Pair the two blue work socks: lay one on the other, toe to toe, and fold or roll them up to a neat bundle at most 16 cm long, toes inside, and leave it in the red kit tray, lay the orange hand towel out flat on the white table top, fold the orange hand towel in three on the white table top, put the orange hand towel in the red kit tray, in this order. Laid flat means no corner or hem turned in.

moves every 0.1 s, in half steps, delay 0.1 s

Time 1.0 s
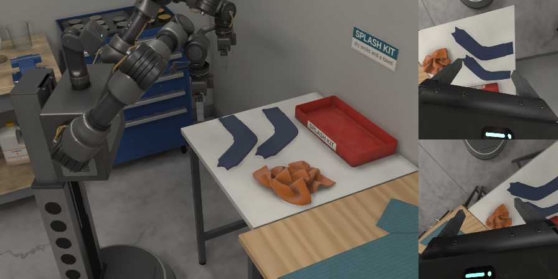C534 R485706598500600500503500600110e451639545 L506706681500600500503500600110e447637707

hold
R500496500 L500496500
R500486500e500486500 L500486500e500486500
R498472499e501472498 L500472500e500472500
R498460499e500460500 L498458499e500460500
R498450499e497454503 L498450499e498456495
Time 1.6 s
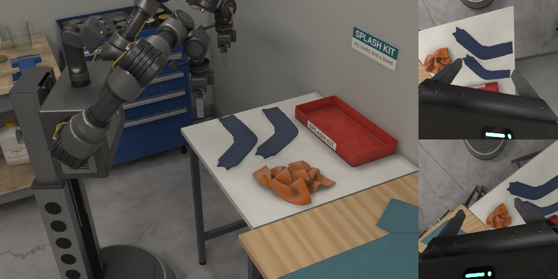C534 R485702598500600500503500600110e451636545 L506702681500600500503500600110e447634707

R500448500e496452505 L500448500e498454495
R500450500e497454503 L500452500e499454497
R500454500e500456500 L500456500e500456500
R500458500e500456500 L500458500e500456500
R500458500e500458500 L500458500e500458500
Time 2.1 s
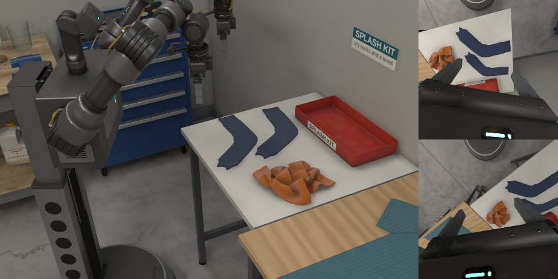C534 R485689598500600500503500600110e450624546 L506689681500600500503500600110e447622706

R500458500e500458500 L500456500e500458500
R500458500e502458501 L498458499e501458503
R500458500e500456500 L498458499e499456502
R500456500e500458500 L500456500e500456500
R500456500e500458500 L500456500e500456500
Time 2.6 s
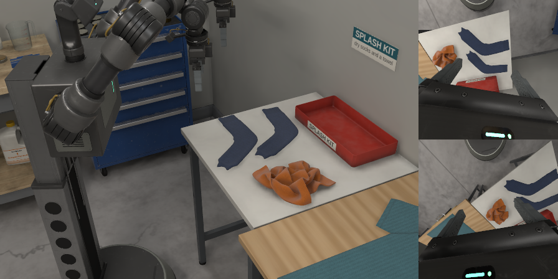C534 R485678598500600500503500600110e450613546 L506678681500600500503500600110e447611706

R500460500e503458499 L500460500e501458503
R500468500e506462496 L500468500e503460508
R500480500e507474494 L500480500e503472508
L500492500
hold
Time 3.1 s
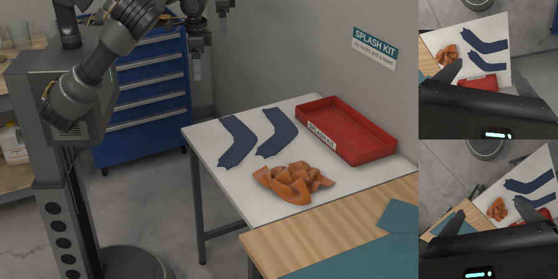C534 R485670598500600500503500600110e451603545 L506670681500600500503500600110e447601707

hold
hold
R498498499
hold
B501500493
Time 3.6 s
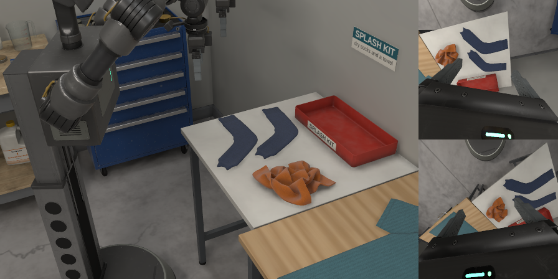C534 R485670598500600500503500600110e451603545 L506670681500600500503500600110e447601707

B504500480
L502500496 B506500463
R503500493 B509500449
L504500491 B511499439
B512499433
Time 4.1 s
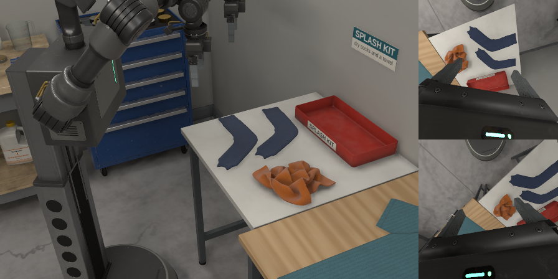C534 R485670584500600500515500599110e446603537 L516670664500600500515500599110e458601699

R499500497 L500498496 B512499432
L498498499 B511499437
B509499444
B507500456
B505500471
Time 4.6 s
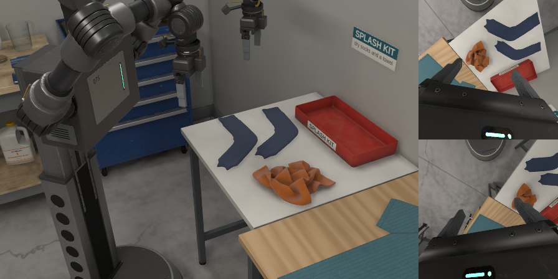C534 R479670557500600500538500592110e431603521 L529670627500600500538500593110e482601674

L498500506 B503500487
R501500507 L499500508 B507500497
B517500501
R506500502 B530500501
B541500501
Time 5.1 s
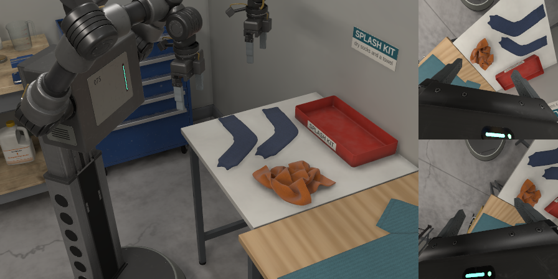C534 R481669553501600500542500591110e430603516 L533669621501600500541500591110e489601667

B550500500
R510506491 B556500500
B559500500
B560500500
B556500500
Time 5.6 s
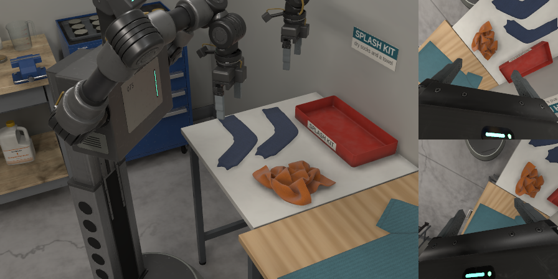C534 R510670539500600500542500591110e455603505 L561670607500600500541500591110e514601656

B549500500
B540500499
B529500499
B517500500
B506500502
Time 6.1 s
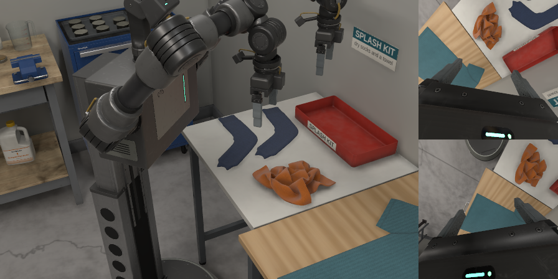C534 R531670529499600500542500591110e477603495 L583670598499600500541500591110e537601646

B501500509
B501500520
L501500503 B503500531
R508502501 L507504503 B505500541
B507500551
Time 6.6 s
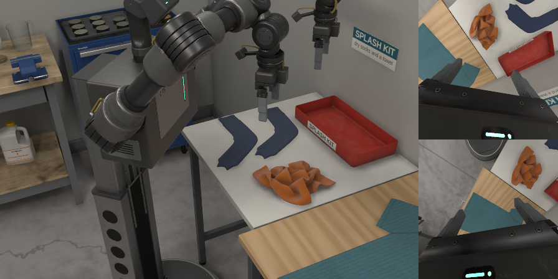C534 R533670535500600500537500593110e485603496 L581669606500600500536500593110e536601650

B508500559
R496498505 L496498505 B508500566
R496498505 B508500571
L497498503 B509501574
B510501576
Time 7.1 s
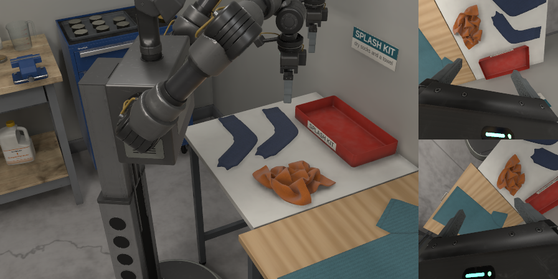C534 R548670558500600500514500599110e509603510 L578670639500600500514500599110e523601671

B510501578
B510501576
B510501575
B509501570
B508500564
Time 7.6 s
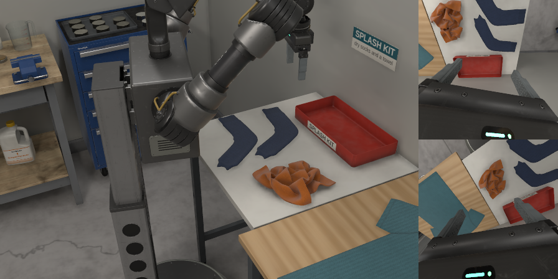C534 R559670595500600500482500598110e535603534 L562670681500600500482500598110e502601692

B507500557
B506500548
R500500496 B505500540
R500500496 L502498496 B504500530
B502500519
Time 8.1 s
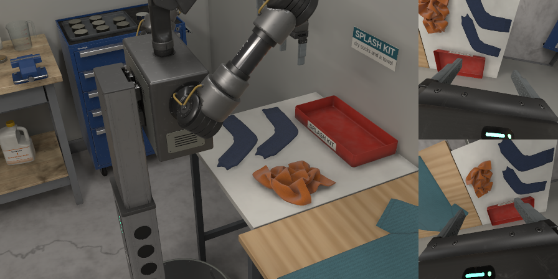C534 R559670618500600500464500593110e548603555 L546670702500600500464500593110e483601703

B501500508
R500498494 L502500494
L502500494
hold
hold
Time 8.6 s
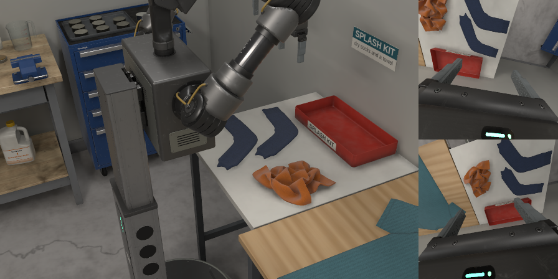C534 R559670620500600500462500592110e550603558 L544670704500600500461500592110e480601704

R498500504
hold
hold
hold
R501500498500486500460e490492498 L501500498500540500460
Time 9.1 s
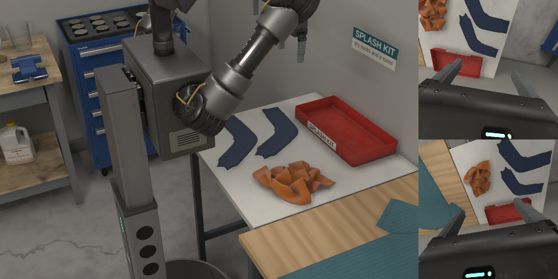C534 R559670620500600500462500592110e550603558 L544670704500600500461500592110e480601704

R500500500500470500460e481482494 L500500500500580500460
R498500499500462500460e476478495 L497500501500598500460
R498498499500462500460 L498498499500602500460
R498498499500464500460 L498498499500602500460e497494492
R500500500500464500460 L501500498500602500460e500500500
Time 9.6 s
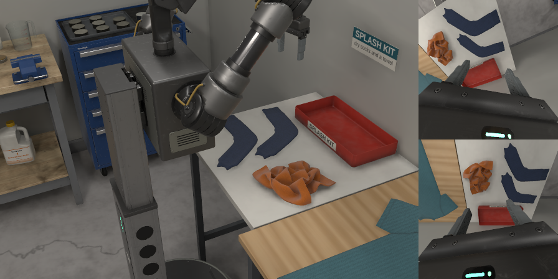C534 R559670620500600500438500579071e546600557 L544670704500600500533500595072e479599701

R502502501500462500470 L502500501500602500468
R502500501500462500500 L502500501500600500500e501502503
R500498500500464500500 L500498500500602500500
R498500499500466500500 L498502499500596500500e501506507
R495514502500472500500 L498514504500566500500
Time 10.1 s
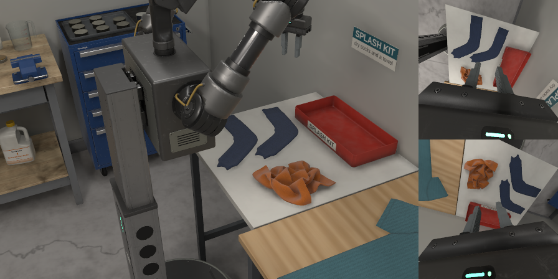C534 R559670620500600500416500554034e545599557 L544670704500600500595500532034e479599701

R494530509500480500500 L503530510500534500500
R491552516500478500500 L508554518500526500500e511530537
R487574523500470500500e528526516 L512574524500532500500e515542549
R483588526502464501500e531534524 L513588531500536500500e519552553
R482592527502460501500 L513592531500538500500e520556551
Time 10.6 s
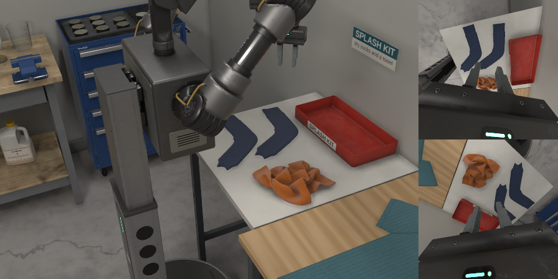C534 R556682623500600500405500532034e548602559 L546682708500600500600500496034e481605708

R481592525500460500500 L509594530500538500500e522562552
R479592524500460500500 L510592528501540498500e522562548
R479592526502460501500 L511592531501540498500e521566543
R479594526502460501500 L511592531500540500500e521568539
R481592527500462500500 L511592531500538500500e522570535
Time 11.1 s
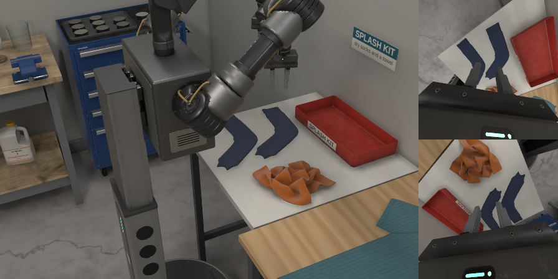C534 R551707630500600500400500496034e556613569 L549707716500600500592500461034e487620720

R481592525500462500500 L511594531501540498500e521572534
R481592525501460498500 L511594531501540498500e520574532
R481594525503460499500 L511594531500540500500e521572524
R481592527502462501500 L511592531500538500500e518572520
R481590525500462500500 L511590531501538498500e515568517
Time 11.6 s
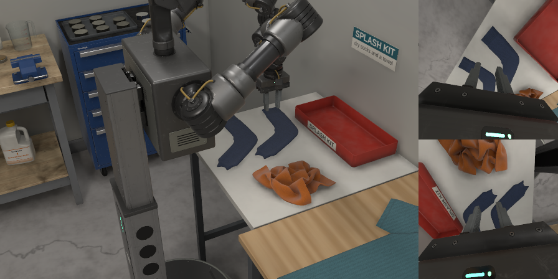C534 R546731637500600500408500462034e558627583 L552731724499600500572500431034e493639728

R481592525500460500500 L512590529501540498500e516574515
R481592525500460500500e502576548 L511592531500540500500e515578510
R481592527502460501500e510594539 L509594530500538500500e519578506
R481592525503462499500e511602532 L512594529501538498500e520570499
R485590520501468498500e506600528 L510590523501532498500e517570496
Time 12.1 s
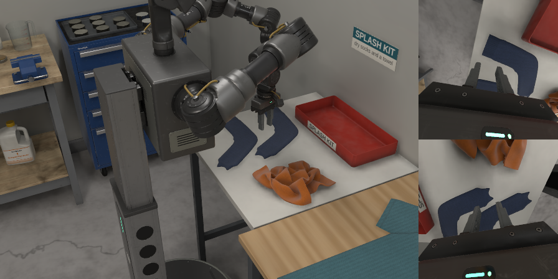C534 R541755644499600500427499432034e559646596 L555755732499600500545500410034e498659731

R488590514501476498500e504602521 L508588518501526498500e516570493
R492584510500486500500e506594511 L504582510501516498500
R494574504500494500500e505588504 L500574504
R498556499 L500556500
R501538498 L501536498500500500500
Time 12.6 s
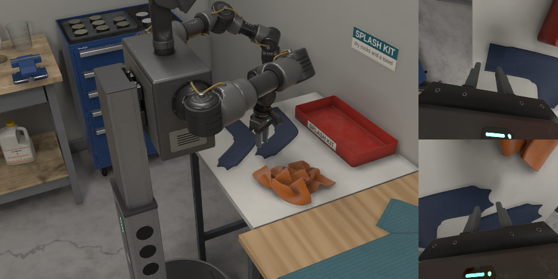C534 R539777647499600499439499421034e560671601 L556777736500600500529500404034e502675729

R500518500 L501516498
hold
hold
hold
R504508500 L504510500
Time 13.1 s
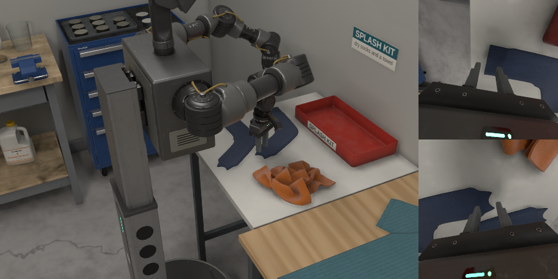C534 R539781647500600500439500421034e560676601 L556780736500600500529500404034e503679728

R509520499e504528495 L509522499
R509532499e505542489 L509532499
R507536499e505552487 L506536500
R503532499e502544490 L504530500
R498524499e501534492 L500524500
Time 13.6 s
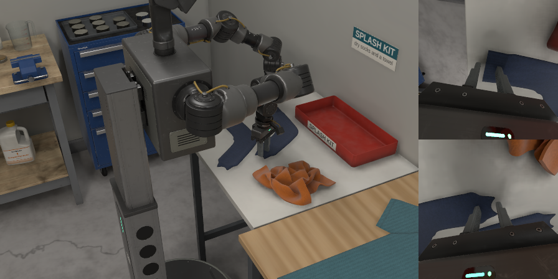C534 R541787647500600500438499421034e561683600 L558787736500600500529500404034e506683725

R500510500 L502508501
hold
hold
hold
R500504500500500500466 L498506499500502500466
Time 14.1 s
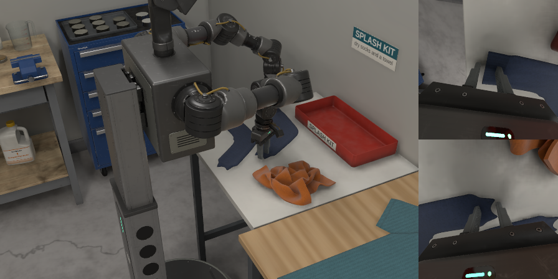C534 R541789647500600500438500421034e561688599 L558788736500600500529500404034e506686724

hold
hold
hold
hold
hold
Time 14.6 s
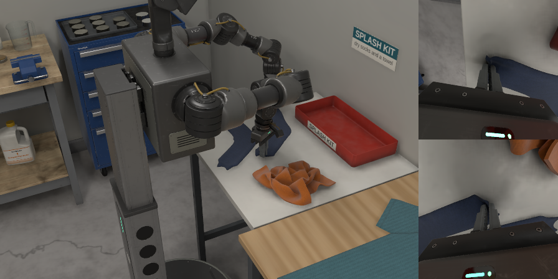C534 R541789647501600501438501421003e561688599 L558788735501600499528499404003e506686725

hold
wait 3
R497492501 L496494500
R494478500 L491478496
R491452501 L483452489
R486432498 L475430481
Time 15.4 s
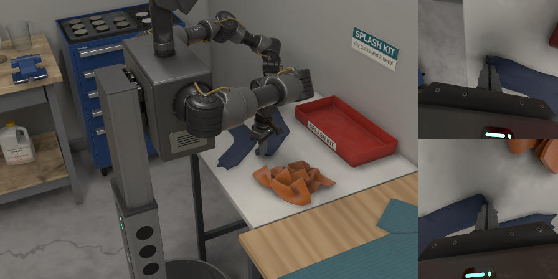C534 R540786647500600500438500421002e561686599 L557786735500600500529500404003e505684726

R478420495500498500500 L467420476500498500500
R474422489499496502500 L459422473499496502500
R466428478499494502500 L446428469499494502500
R457438467499492502500e505450493 L430436465499492502500e442446537
R450442458500488500500e502448494 L417440460499488502500e435456538
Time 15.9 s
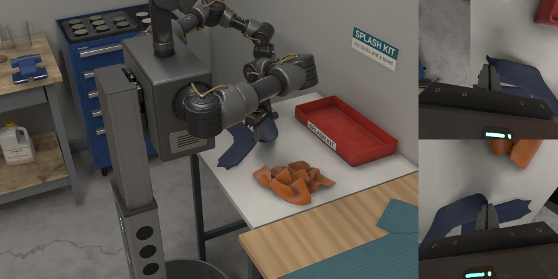C534 R534767644500600501441500419002e564674597 L546767728500600500532500405003e494670735

R445446454500488500500e494436500 L411444458499488502500e434464536
R447462455498488499500e490448504 L416460462499488502500e440476530
R451480461497490501500e491470507 L427478468499490502500
R463512474499492502500 L446514480499492502500
R475544488 L463544489
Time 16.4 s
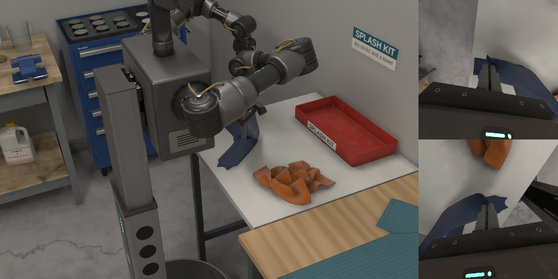C534 R521757633500600501449501414002e562661597 L526757719500600501540500408003e478661744

R480566496500498500500 L474566496497498501500
R478574500503500499500e488572519 L477574499494500498500
R471568501509500495500 L473570502490500494500
R463562500516500492500 L465562501484500491500
R459554501520500489500 L461554501480498490500
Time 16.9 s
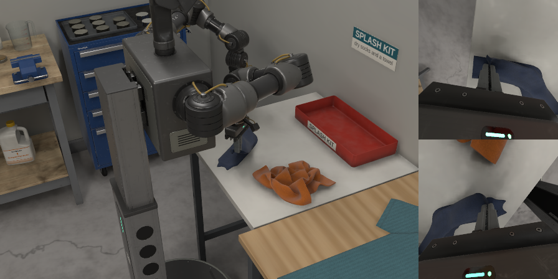C534 R514774632502600504450505414002e560675602 L519774718502600495541495409003e473671747

R459550501520500487500 L458548502480498490500
R464544503517500490500 L462544502484500491500
R469538502511498494500 L469538502489500495500
R478528500e478536511 L478528500493500497500
R488516497e491530501 L487516499
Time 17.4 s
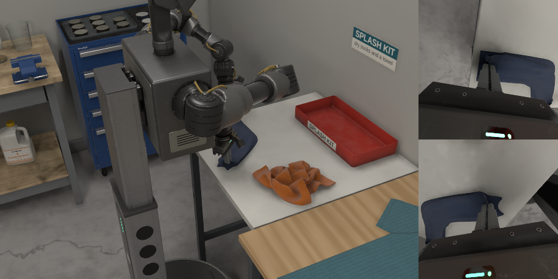C534 R505785633510598518451520415002e551688608 L509785719508598482541480411003e458680751

R496508498e497520497 L494508500
hold
hold
hold
R500500500500500500540 L501500498500500500540
R500500500500500500540 L501500498500500500540
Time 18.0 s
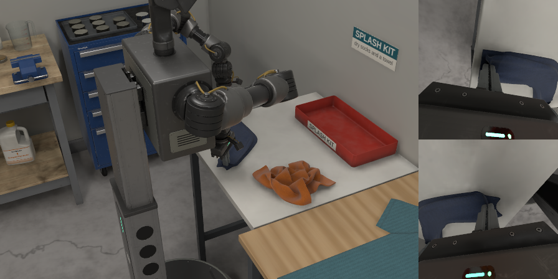C534 R504787633510598518451521415002e550692608 L508787719509598481540479411003e456682751

R500500500500500500540 L500500500500500500537
R498500499500500500530
L498498499
hold
R501494498 L500494500
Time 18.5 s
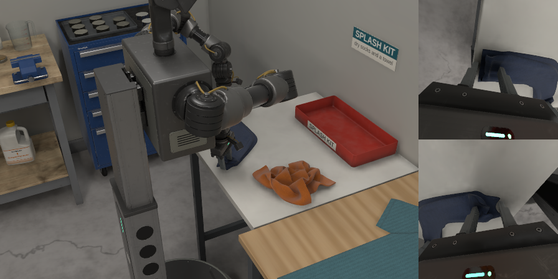C534 R504787633510598518451520415044e550692609 L508787719509598481540479411044e456682751

R500486496 L499486502
R501472492 L497474501
R505458489500502500500 L496462498502504501500e492472503
R519448484501504503500 L494458483502510501500
R545446479500506506500 L498460456504516500500
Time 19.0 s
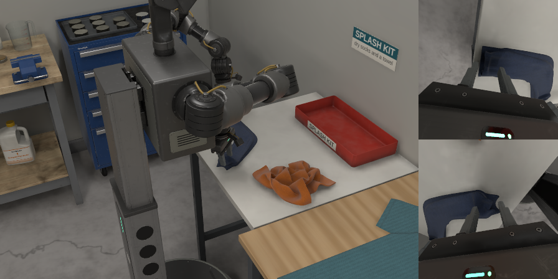C534 R504780631510598518450521416044e551688609 L507781719509598481539479410044e455679752

R571446473499510508500 L500470431506524500500
R587448471498512510500 L502476415506530500500
R592450470498512510500 L499480407506532500500
R594448471498510510500 L498480404508532501500
R592448470498510510500 L498482404508532501500
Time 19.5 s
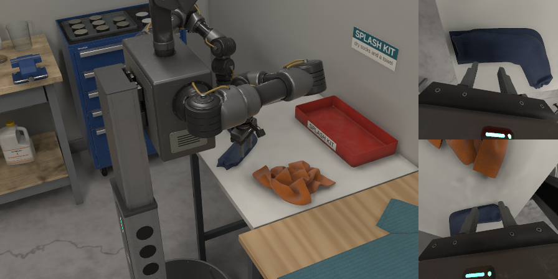C534 R524766624504599516442515420044e569676590 L507774699505599485516485403044e465675749

R594450471498512510500 L498482404506532500500e606488457
R596456470498512510500 L498486404506532500500e611490446
R599468469499510508500 L498492409506532500500e613492434
R600484465497510507500 L498502410506528500500
R600498465497510507500e514492417 L496512414504526500500
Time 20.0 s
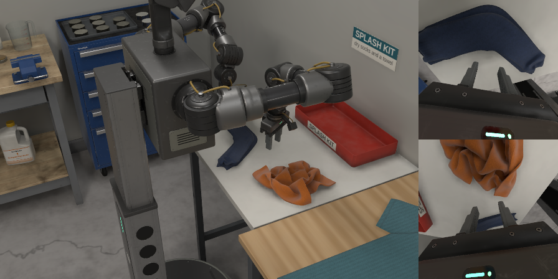C534 R549756617497599514433509426044e581666561 L507771675501600491488491401044e493673737

R603504464500508506500 L498516415504526500500
R604510462500506504500 L497520417504526500500
R604510462500508506500 L497518417506524500500
R604510462498508506500 L496520414506524500500
R601510463498508506500 L496520419504524500500
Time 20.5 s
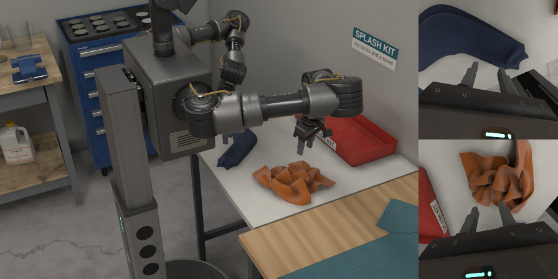C534 R576757607492599514428503431044e584666542 L506775653500600496466496406044e517679712

R596510466498508504500 L497518421504524500500
R581508470498506504500 L498514435504520500500
R558504480499504502500 L498510452503514499500
R535502488 L498508473503508499500
L497504490
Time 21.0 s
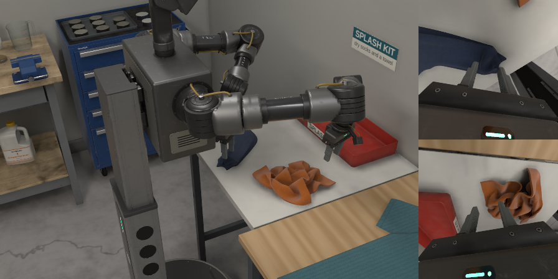C534 R597759600488598513424500435044e584668537 L506779636500600500451500413044e529685688

L498500499
hold
hold
L501512503
L502524505
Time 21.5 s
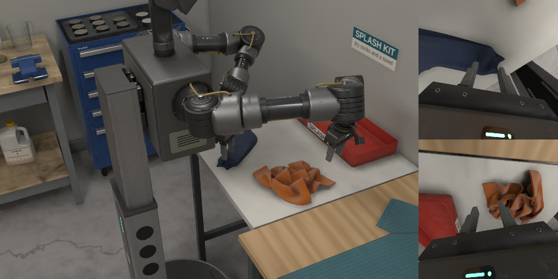C534 R597759600489598513424500435044e584668537 L506779636500600500450500413044e530685685

L501534507e493526512
L502538505e492530510
R500500500 L501534503e493530508
L500526500e495522502
hold
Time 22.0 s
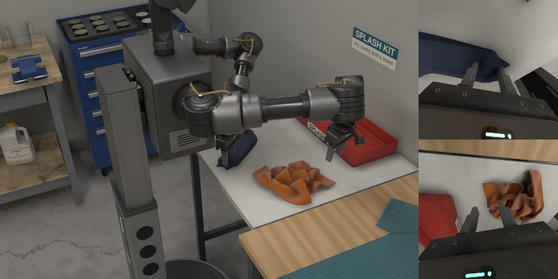C534 R597759600489599513424500435044e584668537 L506787637500600500450500413044e528692687

L500504500
hold
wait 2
L500504500497500501490
L500504500497500501490
L500504500500500500490
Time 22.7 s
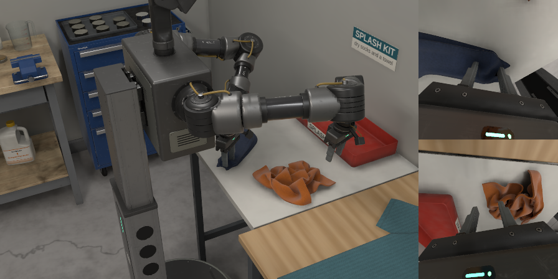C534 R597759599489599513424500435044e584668537 L506788637500600500450500413044e528693687

L500504500500500500490
L498504499500500500490
L498504499499500502490
L498504499499500502490
L500504500498500499490
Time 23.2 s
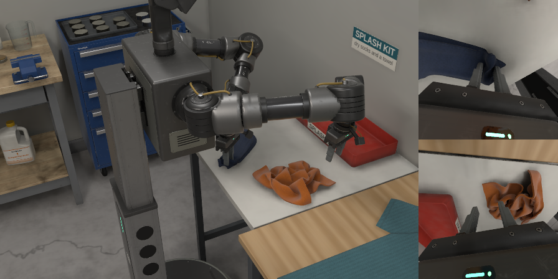C534 R597759599489599513424500435044e584668537 L506788637500600501450501414025e528693687

L500504500498500499490
L498504499500500500490
hold
L500504500499500502490
L500504500499500502492
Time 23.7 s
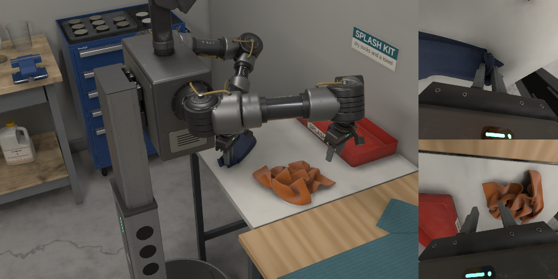C534 R597759600489599513424500435044e584668537 L506788637501600501450501414015e528693687

L500504500498500499494
hold
hold
hold
L498504499499500502490
